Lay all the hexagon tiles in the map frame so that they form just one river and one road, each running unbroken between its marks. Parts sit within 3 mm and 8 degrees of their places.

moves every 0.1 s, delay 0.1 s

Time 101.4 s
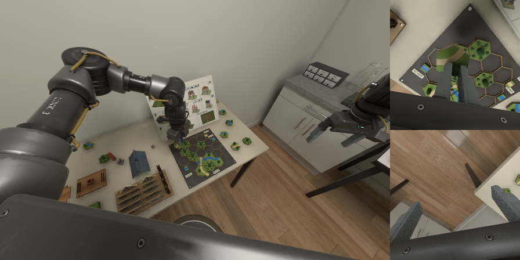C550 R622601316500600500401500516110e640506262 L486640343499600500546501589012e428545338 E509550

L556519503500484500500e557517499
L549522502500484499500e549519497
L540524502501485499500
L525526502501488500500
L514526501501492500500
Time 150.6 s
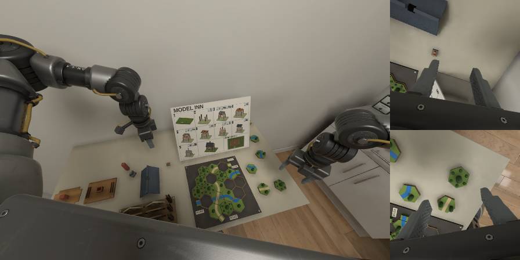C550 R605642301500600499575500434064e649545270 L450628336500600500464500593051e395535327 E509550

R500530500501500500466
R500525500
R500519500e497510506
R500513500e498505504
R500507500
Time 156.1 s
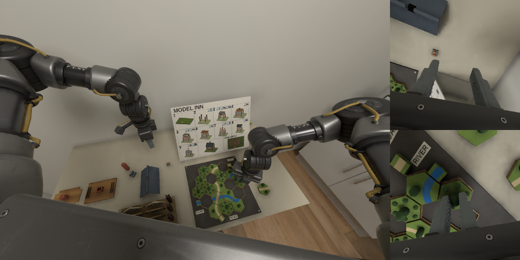C550 R557663303500600500593500464015e609563308 L450628336500600500464500593051e395536327 E509550

hold
hold
hold
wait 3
R500492500
R501484499500499500500
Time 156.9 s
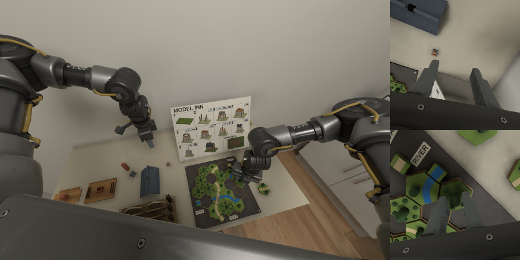C550 R557663303500600500593500464024e609563308 L450628336500600500464500593051e395535327 E509550

R507478497500492500500
R516478493500485500504
R530483489500478500500e531482484
R540490485500475500500e539487476
R544496482500474500500e543492471
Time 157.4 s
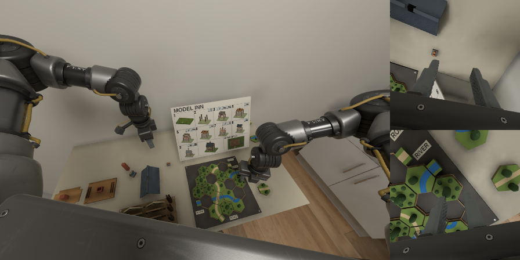C550 R562654301500600500598500480028e615556305 L450628336500600500464500593051e395535327 E509550

R542498483500474500500
R536500485500474500500
R529500489500475500500
R519502492500479500500
R512504495500485500500
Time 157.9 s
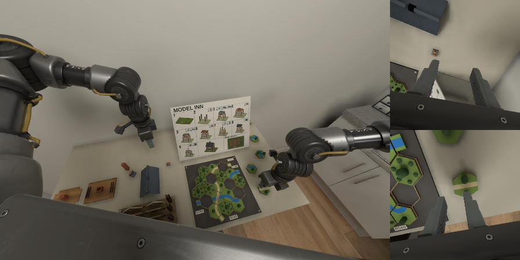C550 R581653294500600501597500523028e634553291 L450628336500600500464500593051e394535327 E509550

R505503498500492500500
hold
R500500500
hold
hold
R503503496
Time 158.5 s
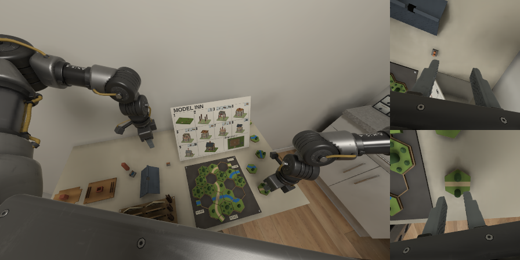C550 R584654292500600500593500537028e637554287 L450628336500600500464500593051e395535327 E509550

R505508493
R504515494
R502521498
R500524500
R500522500500500499473e496515503
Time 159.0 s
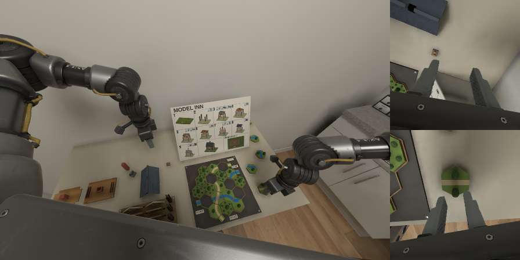C550 R585659291500600500593500536028e638559286 L450628336500600500464500593051e394535327 E509550

R500515500e497509503
R500507500500500500500e499503501
R500502500
hold
hold
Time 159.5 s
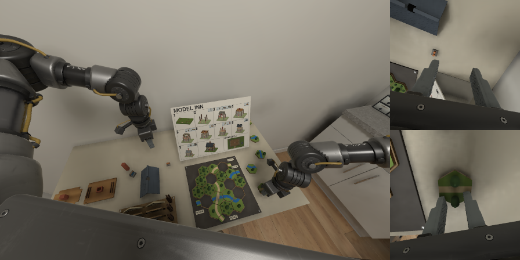C550 R585665291500600500593500537028e637563286 L450628336500600500464500593051e395535327 E509550

hold
hold
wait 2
R500492499
R499484500500499500500
R497474502
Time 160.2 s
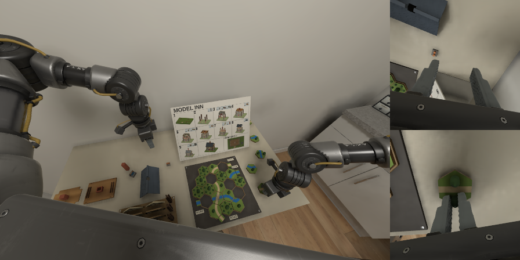C550 R585665290500600500593500536012e637563286 L450628336500600500464500593051e395535327 E509550

R492470504500498500500
R482469511
R470473518499498500500
R459482526e458484539
R452492529500498499500e449490542
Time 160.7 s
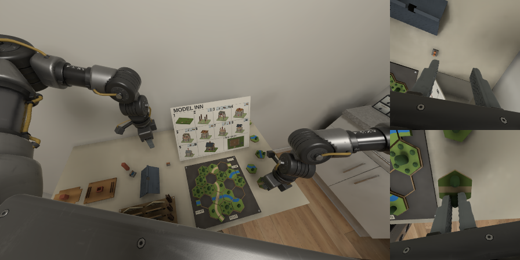C550 R579652295500600500592500539012e632553292 L450628336500600500464500593051e394535327 E509550

R448498532500498500500e445495539
R448500532500498500500
R449500531500498501500
R451500529
R457505526501498500500
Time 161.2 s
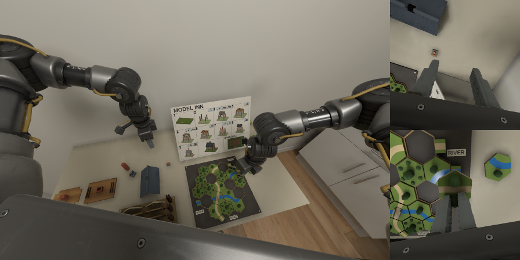C551 R555649309500600499591500541012e608550309 L450628336500600500464500593051e395535326 E509550

R464509522
R476515515
R486520508500499501500
R495520503
R499516501
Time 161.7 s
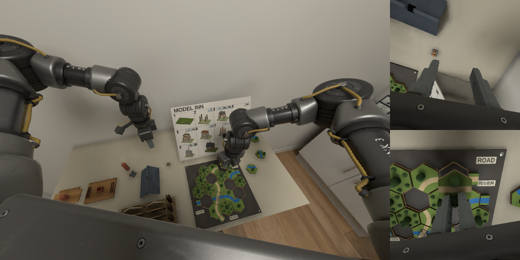C550 R540655318501600500590500543012e593556315 L450628336500600500464500593051e395535326 E509550

R500509500501500500500
hold
hold
hold
hold
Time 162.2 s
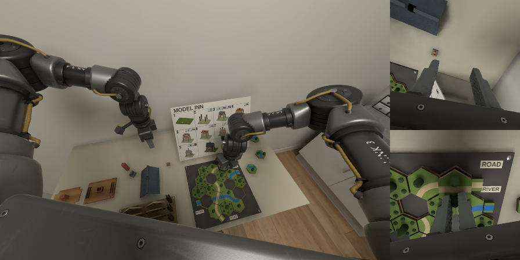C550 R539659318500600500590500544012e592559315 L450628336500600500464500593051e395535327 E509550

R501503500
R501507500
R501510500
R500509500
R500508500
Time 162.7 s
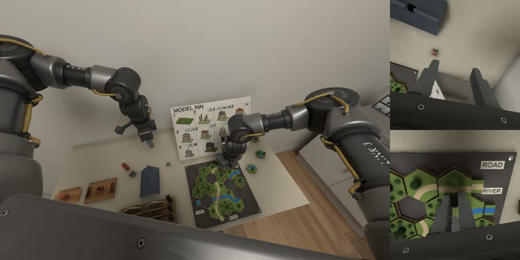C550 R540662319500600500590500544012e592561315 L450628336500600500464500593051e395535327 E509550

R500507499
R500504499500501500500
R500502500
hold
hold
R500501500500500500510
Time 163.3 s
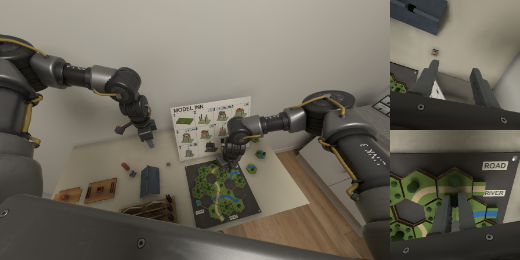C550 R540664318500600500590500543012e591563315 L450628336500600500464500593051e395535327 E509550

R500501500500500500509
hold
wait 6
R500499500
hold
hold
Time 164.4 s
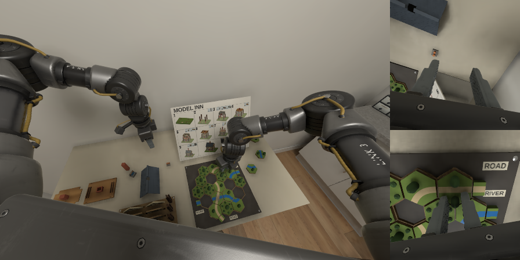C550 R540664318500600500590500543021e591563315 L450628336500600500464500593051e395535327 E509550

hold
R500492500
R501484500500499500500
R506476503500494500500e506478500
R514475505500488500506e512473498
R528479511500484500500
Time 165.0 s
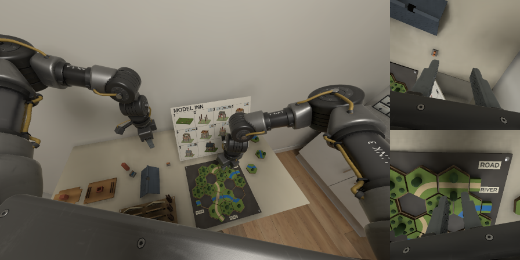C550 R541658319500600500588500547021e592559315 L450628336500600500464500593051e395535327 E509550

R541487516500482500500
R551494520500481500500
R556498522500481500500
R558499523500481500500
R558500524500481500500
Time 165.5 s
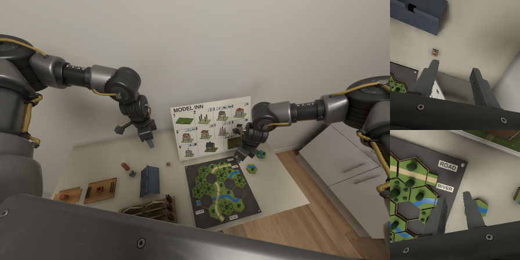C550 R562653327500600500570500571027e607550309 L450628336500600500464500593051e394535326 E509550

R557500523500481500500
R554500521500481500500
R549500519500481500500
R544500517500481499500e517500489
R536499515501481499500
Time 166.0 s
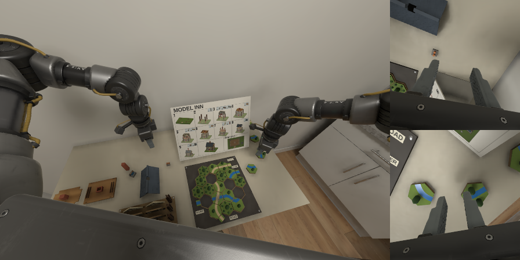C550 R587653338499600500544501590027e620548301 L450628336500600500464500593051e394535327 E509550

R528500511501481499500
R520502508500484500500
R512503505500489500500e503505498
R506503503500494500500
hold
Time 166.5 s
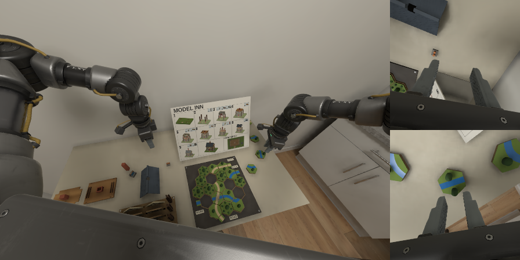C550 R599654342500600500521500598027e624549299 L450628336500600500464500593051e395536327 E509550

hold
hold
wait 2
R501503497
R502507495
R502515495
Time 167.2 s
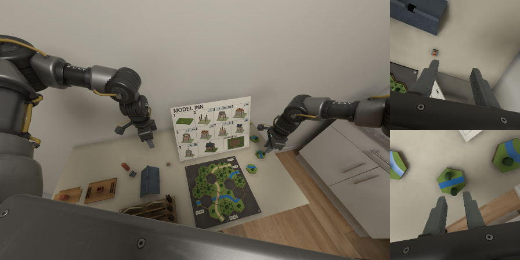C550 R599655342500600500519500598027e624550299 L450628336500600500464500593051e395536327 E509550

R501521498
R500524500
R500522500500500500473
R500514500
R500507500
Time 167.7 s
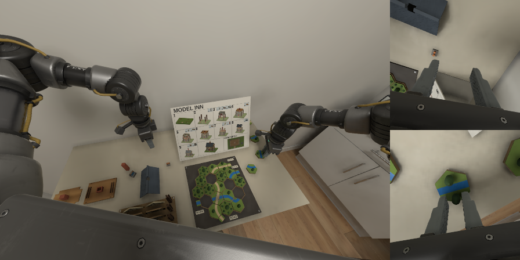C551 R599665341500600499520501598012e623557299 L450628336500600500464500593051e395536326 E509550

hold
hold
hold
hold
hold
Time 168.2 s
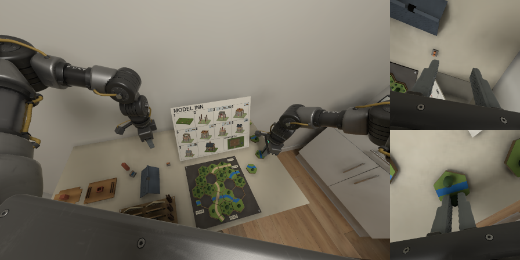C550 R599665341500600500520500598011e623557300 L450628336500600500464500593051e395536327 E509550

R500494500500501500500
R499485499500502500500
R497474498500507500500
R492468494500513500500
R482467486500517500500
R470471478500518500500
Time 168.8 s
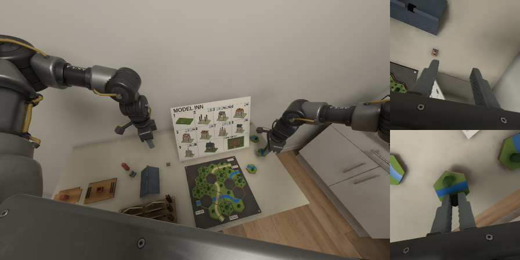C550 R598657340500600500528500596012e625552298 L450628336500600500464500593051e394536326 E509550

R459482469500517500500
R453492464499517500500
R449498461499517500500e487503511
R449499462499517501500e479503515
R449500461499518501500
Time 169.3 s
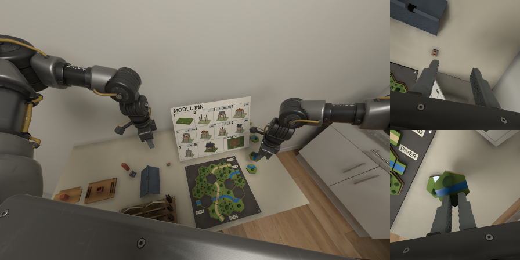C550 R579649326500600500554499584012e624549299 L450628336500600500464500593051e395536327 E509550

R449500461500518501500
R449500461500518500500
R449500461499517500500
R449500462499517500500
R449500462500517500500e442506524
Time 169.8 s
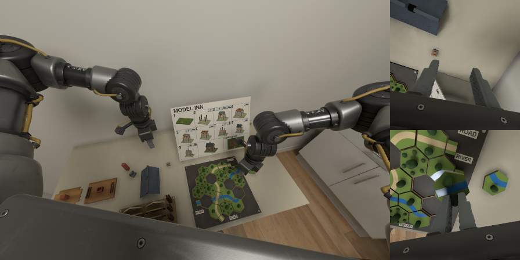C550 R555649308500600500576500565012e609553309 L450628336500600500464500593051e395536327 E509550

R449500462500518500500e435504522
R450499462500518500500e430503518
R451500462499518500500e424496513
R452501463499518500500e422495507
R457504467499517500500
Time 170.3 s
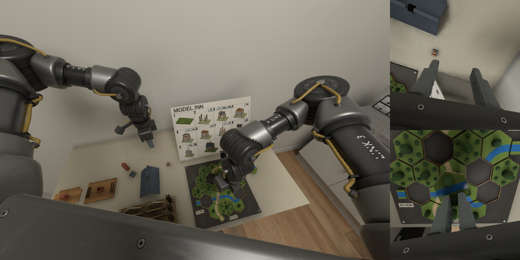C550 R531649289500600500591500541012e577554318 L450628336500600500464500593051e395535327 E509550

R463508471500517500500
R475515481500514500500
R486520489500510501500
R495521496500505501500
R499517498
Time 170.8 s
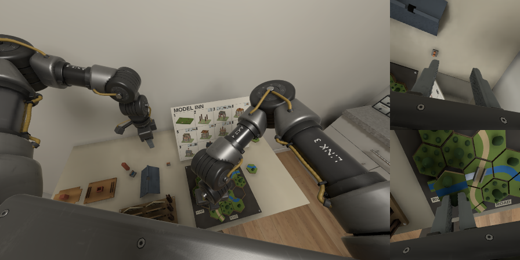C550 R516654278500600500599500517012e553559318 L450628336500600500464500593051e395535327 E509550

R501509500
hold
R500500500
hold
hold
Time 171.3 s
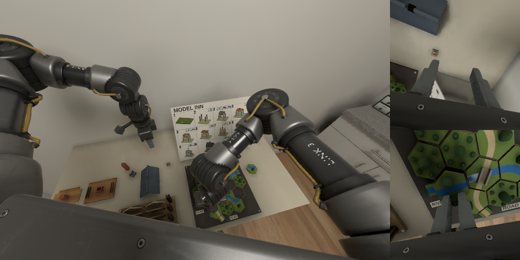C550 R515659277500600500599500516012e553564317 L450628336500600500464500593051e395535327 E509550

R500503501500501500500
R500506501500502500500
R501509501
R501509500500501500500
R500509500
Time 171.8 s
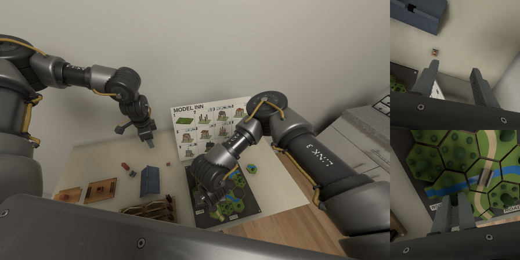C550 R515661278500600500599500514012e553565317 L450628336500600500464500593051e395535327 E509550

R500507500
R500504500
R500502500
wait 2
R500500500500500500510
R500500500500500500509
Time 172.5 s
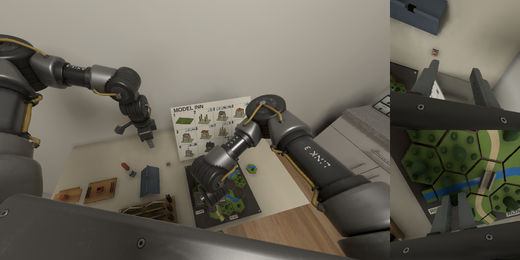C550 R515663278500600500599500514012e554568316 L450628336500600500464500593051e395535327 E509550

hold
hold
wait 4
R500493500
R501485500
R506477503500496500500
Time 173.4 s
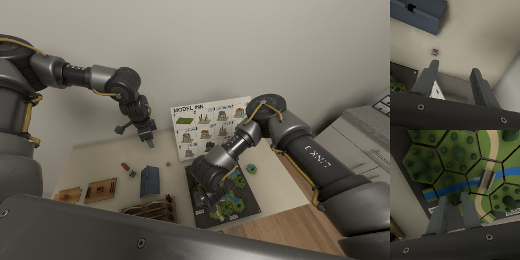C550 R515662278500600500599500514021e554567316 L450628336500600500464500593051e395535326 E509550

R513476508500493500506
R524481517500490500500
R535488524500489500500e547479503
R545494529500488500500e563486500
R549498532500488500500e570489496
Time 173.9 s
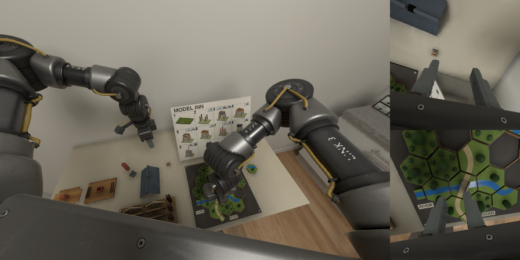C550 R525653285500600500596500527027e564558318 L450628336500600500464500593051e395535327 E509550

R551500533500489500500e573493490
R551500533500489500500e569490486
R551499534500488500500
R550500533500488500500
R550501533500488500500
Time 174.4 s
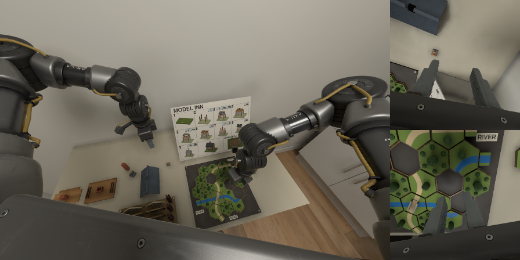C550 R549653300500600500589500545027e597553313 L450628336500600500464500593051e395535327 E509550

R548500532501488500500
R543500529501488500500
R537500524500488500500
R530500520500488500500
R525500517500488499500
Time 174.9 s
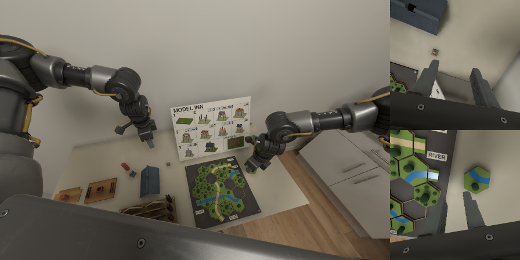C550 R570653314500600500579501562027e618550303 L450628336500600500464500593051e394535327 E509550

R517501511501491499500
R511503507501493500500
hold
hold
R500500500
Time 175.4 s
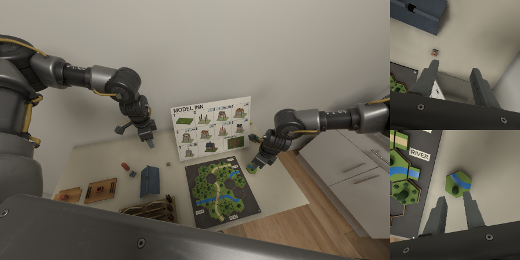C550 R576654318500600500571500571027e623550300 L450628336500600500464500593051e395535327 E509550

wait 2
R501511499
R501522498
R502529498e500529499
R501527499500500500474
R501518499
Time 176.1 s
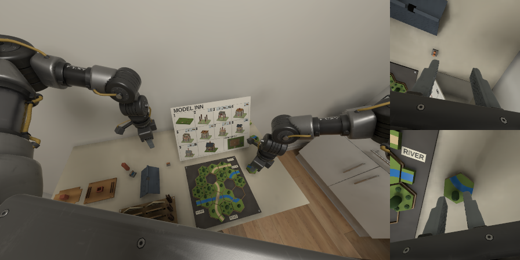C550 R577662318500600500571500571027e623555300 L450628336500600500464500593051e395536327 E509550

R500509499
hold
hold
hold
hold
hold
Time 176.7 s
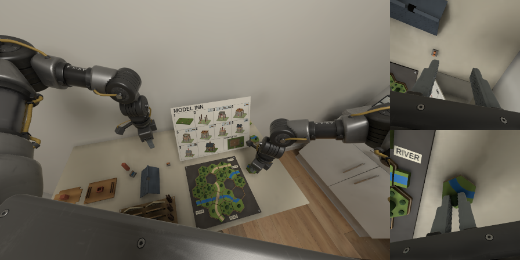C550 R577665318500600500571500571012e623560299 L450628336500600500464500593051e395536327 E509550

hold
R500495500
R499487500500502500500
R498478500500512500500
R496474497500522500500
R489471494500528500500
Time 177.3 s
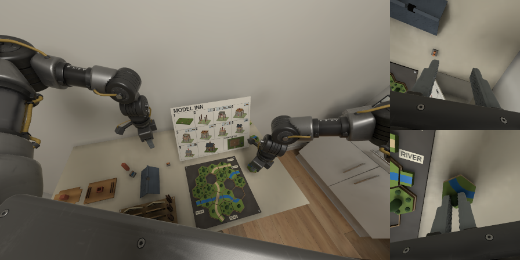C550 R576660318500600500577500564012e623557299 L450628336500600500464500593051e395536326 E509550

R481472489499529500500
R470478485499529500500
R461486480499530500500e473494519 Le501500500
R456493477499530500500
R456498477499530500500
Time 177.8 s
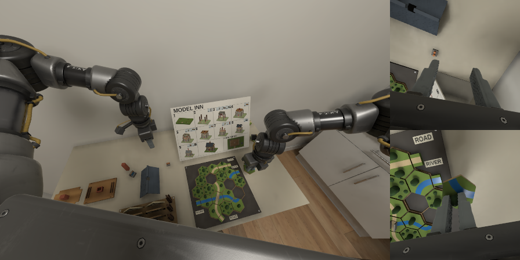C550 R564650311500600500598500520012e619552303 L450628336500600500464500593051e395536327 E509550

R457501477500530500500
R460503479500530500500
R466506482500530500500
R472510485499529500500
R481516490499522500500
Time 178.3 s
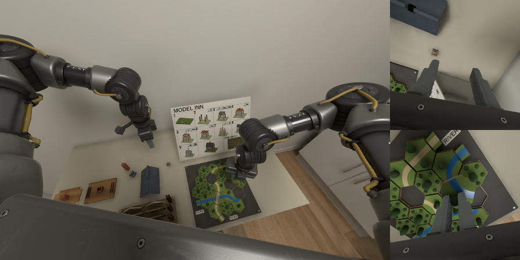C550 R545651301500600500596500472012e600556312 L450628336500600500464500593051e395535327 E509550

R490520494500514500500
R497519498
R500514499
R500508500500501500500
hold
